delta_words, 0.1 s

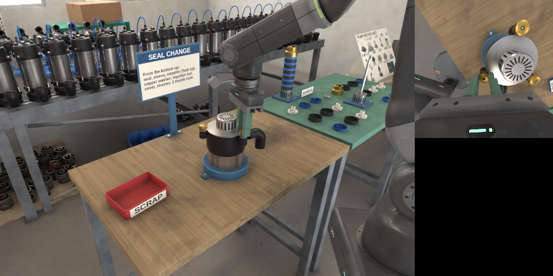R 97 372 716, 0 100 0, -33 0 94, 22. Camera 534, 0 49 87, 100 1 0

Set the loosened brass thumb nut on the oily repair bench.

R up 1 ccw 29 close 22
